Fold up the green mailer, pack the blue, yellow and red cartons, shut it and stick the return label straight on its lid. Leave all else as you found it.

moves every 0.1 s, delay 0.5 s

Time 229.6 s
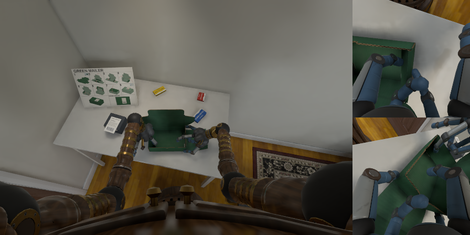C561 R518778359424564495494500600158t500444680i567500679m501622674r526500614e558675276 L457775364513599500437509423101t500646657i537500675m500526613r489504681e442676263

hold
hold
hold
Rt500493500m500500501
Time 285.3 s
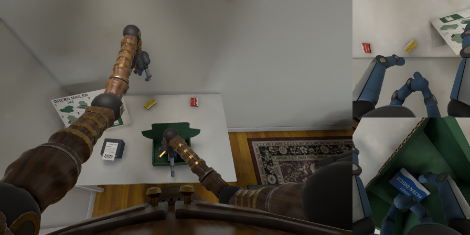C561 R496780342500600500496500600107t500348651i541501679m500475613r457500679e556676263 L451704442500600500430500429104t500649655i537501679m500525613r477500679e442633337

Ri506500500
hold
R500497499
R500485499
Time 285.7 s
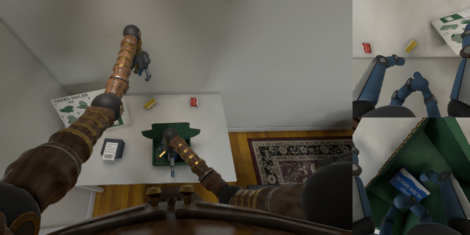C561 R496780342500600500496500600107t500348651i547500679m500475613r453500679e556676263 L451704442500600500430500429104t500649655i537501679m500525613r477500679e442633337

R500470499
R501459499
R502453499501500500500
R506449500504500502500
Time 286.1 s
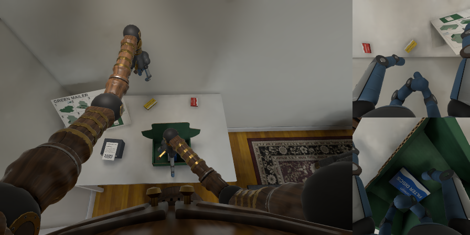C561 R496779342500600500496500600107t500348651i552500679m500475613r448500679e556676263 L451704442500600500430500429104t500649655i537501679m500525613r477500679e442633337

R511448502508500504500
R519447504514501506500e526499470
R525447505518501508500
R528447506521500509500
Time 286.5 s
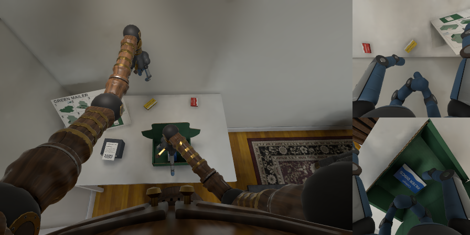C561 R496763342499600501496499600107t500348651i552500679m500475613r448500679e559677259 L451704441500600500430500429104t500649655i537501679m500525613r477500679e442633337

R528447507521500510500
R527447507521501509500
R526448509519501508500
R527452519513502505500
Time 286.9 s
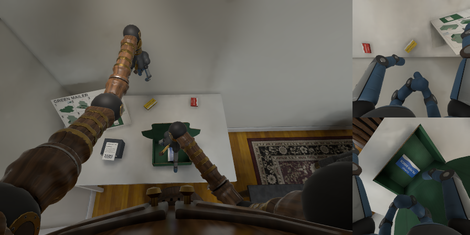C561 R503740345490598519497480598107t500348651i552500679m500475613r448500679e570676245 L451704441500600500430500429104t500649655i537501679m500525613r477500679e442633337

R527459530505503501500e496504514
R523471537497503497500e482511541
R517481539490503495500
R515486539488504494500
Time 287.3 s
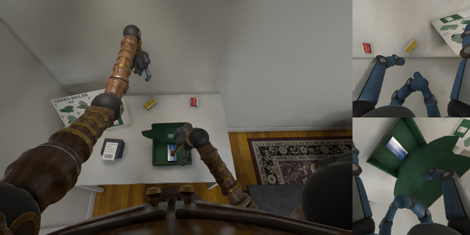C561 R514717350478586547502452588107t500348651i552500679m500475613r448500679e582672228 L451704442500600500430500429104t500649655i537501679m500525613r477500679e441633338

R514488540488504493500
R513490542488503494500
R512494547489503495500
R510498552491502496500
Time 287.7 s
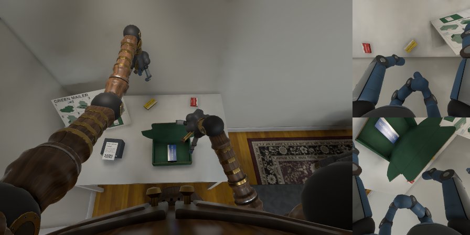C561 R524704365482587545505455589107t500348651i552500679m500475613r448500679e575675241 L451704442500600500430500429104t500649655i537501679m500525613r477500679e441633338

R508501556492502496500
R508502558492501497500
R508503559492501497500
R508503559493501497500
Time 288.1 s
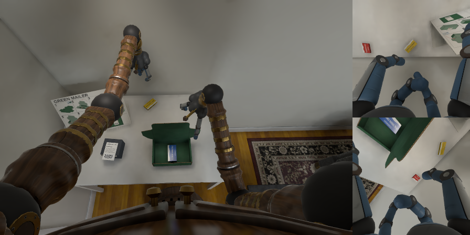C561 R531701383490595530506471595107t500348651i552500679m500475613r448500679e558676268 L451704442500600500430500429104t500649655i537501679m500525613r477500679e442633337

R508502556494501497500
R508502552494501498500
R507502548495501498500
R506501541496501498500
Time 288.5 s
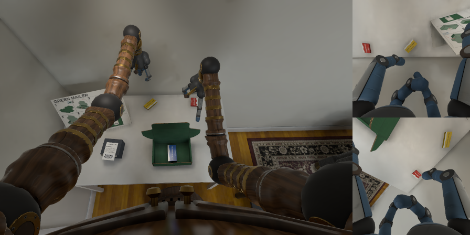C561 R535702408495598516506484598107t500348651i552500679m500475613r448500679e545667297 L451704441500600500430500429104t500649655i537501679m500525613r477500679e442633336

R505501535497501498500
R504501532497500499500
R503501524498500499500
R502500510
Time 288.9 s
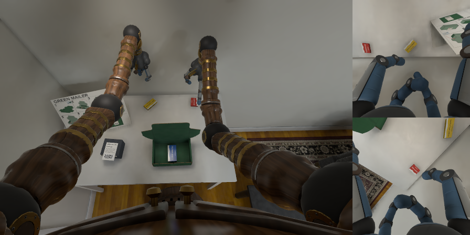C561 R538704431498600505507495600107t500348651i552500679m500475613r448500679e542650323 L451704441500600500430500429104t500649655i537501679m500525613r477500679e441634336

hold
hold
hold
hold
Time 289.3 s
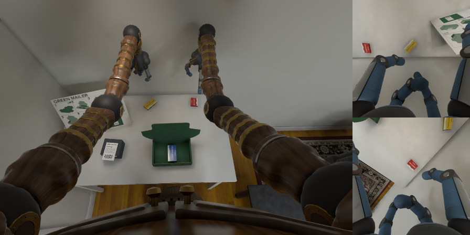C561 R540704445500600499507501600107t500348651i552500679m500475613r448500679e543633340 L451705441500600500430500429104t500649655i537501679m500525613r477500679e441634335

Lt500503497i504499499r496500500
Lt500504497
hold
Li505500500r496500500
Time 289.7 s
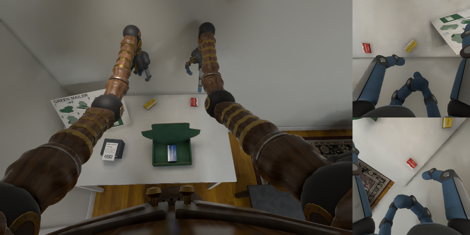C561 R540704445500600500507500600107t500348651i552500679m500475613r448500679e543634340 L451704441500600500430500429104t500649655i537501679m500525613r477500679e441634336

Lt500499501i505500500r496500500
Li506500501
Lr496500500
Li502500500r496500500
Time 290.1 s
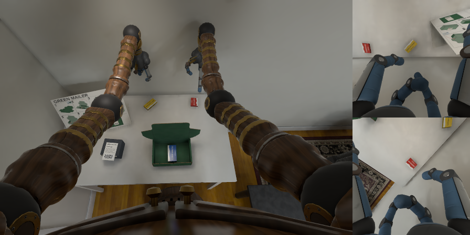C561 R540705445500600500507500600107t500348651i552500679m500475613r448500679e543634340 L451704441500600500430500429107t500652651i541500678m500525613r474500679e441634335

hold
Lr496500500
Lr496500499
hold
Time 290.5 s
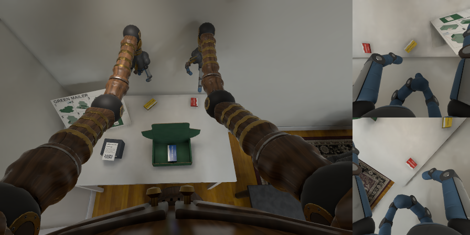C561 R540705445500600500507500600107t500348651i552500679m500475613r448500679e543634340 L451704441500600500430500429107t500651652i546500679m500525613r470500679e441634336

Lr496500499
Lr496500500
Lr495500500
L501498498r495500500
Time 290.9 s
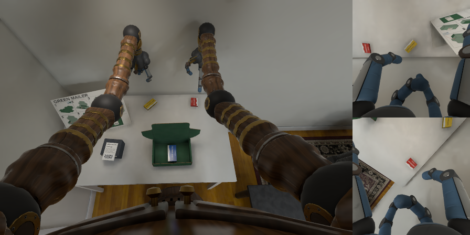C561 R540705445500600500507500600107t500348651i552500679m500475613r448500679e543634340 L451704441500600500430500429106t500651652i547500679m500525613r465500679e441634335

Lr495500501
Lr494500501
Lr495500501
hold
R500500498 L500500498
